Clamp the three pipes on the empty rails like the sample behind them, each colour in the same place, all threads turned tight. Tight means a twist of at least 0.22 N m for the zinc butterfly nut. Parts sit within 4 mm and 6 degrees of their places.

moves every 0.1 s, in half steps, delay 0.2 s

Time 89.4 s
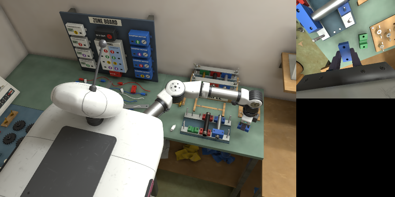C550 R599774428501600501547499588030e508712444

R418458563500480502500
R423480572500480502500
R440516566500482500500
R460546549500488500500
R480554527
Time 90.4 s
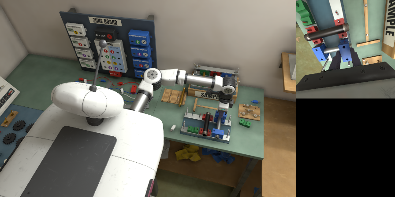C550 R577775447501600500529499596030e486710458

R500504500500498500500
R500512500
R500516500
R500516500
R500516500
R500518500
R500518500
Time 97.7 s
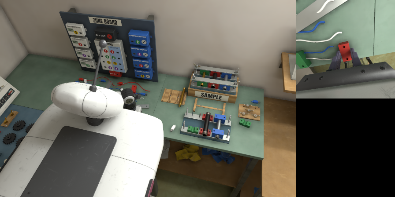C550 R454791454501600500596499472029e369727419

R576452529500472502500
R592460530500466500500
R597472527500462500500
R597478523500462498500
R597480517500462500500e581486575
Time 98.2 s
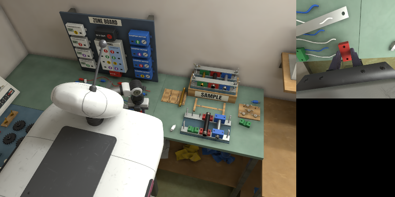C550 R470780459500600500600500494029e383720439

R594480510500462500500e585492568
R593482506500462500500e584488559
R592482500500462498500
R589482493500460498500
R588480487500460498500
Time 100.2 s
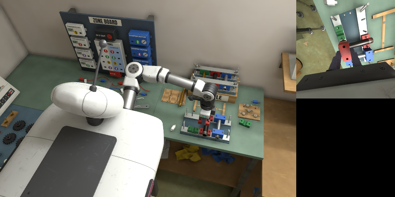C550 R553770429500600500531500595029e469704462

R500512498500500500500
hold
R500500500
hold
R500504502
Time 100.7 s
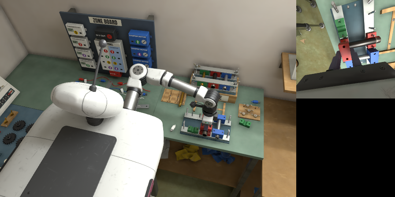C550 R554775427500600500529500596029e470706463

R500510502
R500514500
R500514500
R500516500
R500518500
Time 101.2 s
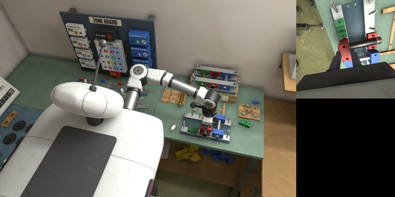C550 R554777428500600500529500596029e470707463

R500518500500500498500
R500514500
R500512500
R500512500
R500510500
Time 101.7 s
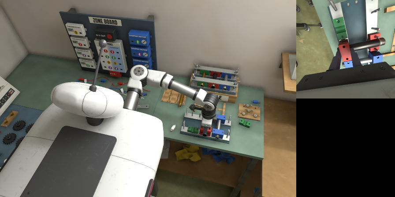C550 R554781428501600500529499596029e470709463

hold
hold
R500502500498500500510
R500502500498500500509
R500502500500500500500
hold
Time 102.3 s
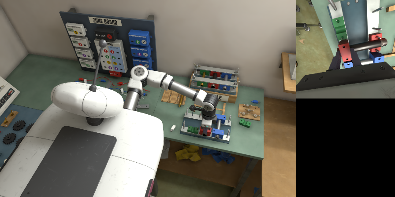C550 R554782428501600500529500596039e470710463

R500496500
R500480500
R495458503500502500500
R478438520500508500500
R456430538500518500508
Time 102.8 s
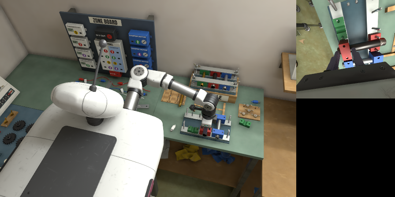C550 R554778428501600500529500596038e469707463

R434444556500526500500
R419468570500532500500
R414492577500534502500e395516508
R411502578500534502500
R411508578500534502500
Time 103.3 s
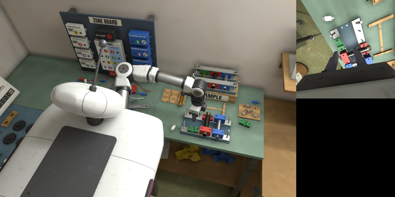C550 R537767443501600500550499586046e448704465

R411508578500536500500
R412508576500536500500
R412506576502536500500
R411506578502536502500
R411508578500536502500
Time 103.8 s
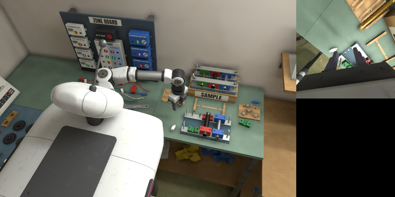C550 R515769463501600500574499567046e422710462

R411508578500534500500
R411508578502534500500
R412506576502536500500
R411506578500536502500
R411508578500536502500
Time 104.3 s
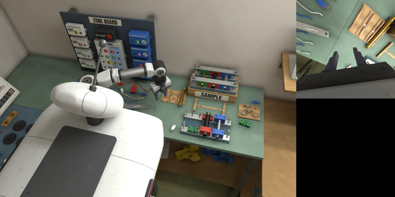C550 R492771483501600500591499541046e404715455

R411508578500536500500
R412508576502536500500
R412508576502536500500
R412514576502534500500
R414522575500534500500
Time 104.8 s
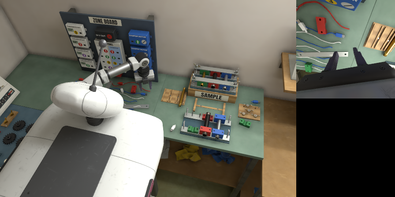C550 R469773503501600500599499510046e395718449

R426536567500530502500
R441546554502524502500
R465546532502516500500
R485538513
R497520504
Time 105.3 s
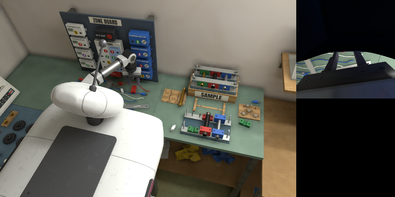C550 R452782519500600500599500487046e394724448

R500508500
hold
hold
R500510500
R500520500
R498530500
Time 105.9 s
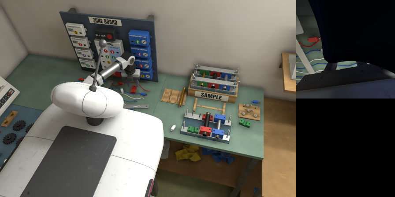C550 R452785519500600501599500487046e393725448

R500530500
R500526500
R500520500
R500512500
hold
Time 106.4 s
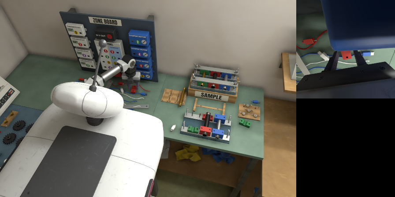C550 R452791519500600500599500487046e393728448

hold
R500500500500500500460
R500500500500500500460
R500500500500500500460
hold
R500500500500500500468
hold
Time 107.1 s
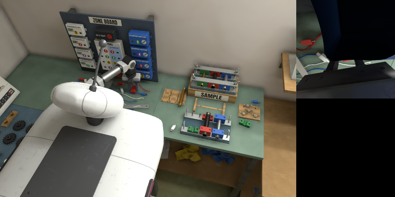C550 R452792519500600500599500487030e393729448

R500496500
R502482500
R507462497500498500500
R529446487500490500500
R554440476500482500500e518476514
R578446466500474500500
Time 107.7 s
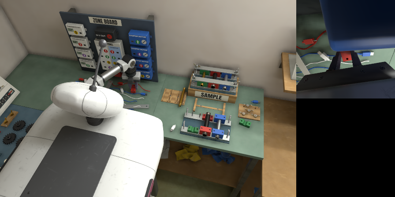C550 R453787519500600501599500488030e394725448

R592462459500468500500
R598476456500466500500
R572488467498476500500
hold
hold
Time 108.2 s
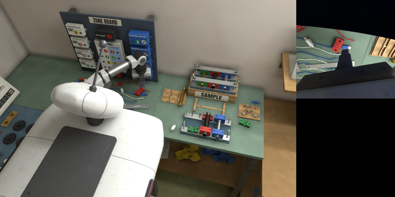C550 R474777509500600501599500513000e401721454

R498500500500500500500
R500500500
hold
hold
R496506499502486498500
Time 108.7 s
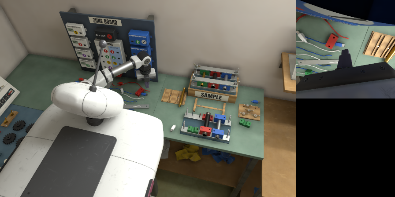C550 R476777508500600500599500515000e402721454

R494512501505468497500
R487520502505444493500
R483524503506428491500
R479524502507418487500
R479518502507414485540
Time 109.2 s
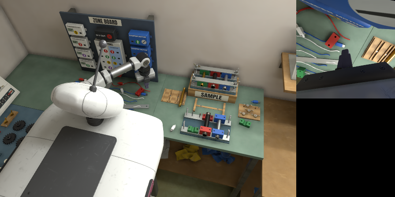C550 R474779508503600504591496541000e398723451

R479510502505412485540
R479504502503412482540
R479500504502412480540e469518473
R479498504502412478540e467522473
R479498502500412478531e471522472
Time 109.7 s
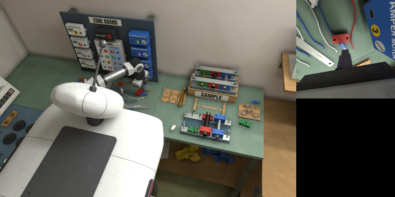C550 R468783509510599513536484592008e389726445

R479500502499412475500
R479500502497414473500
R479500504495416473500
R481502502495422473500
R483504503495432475500
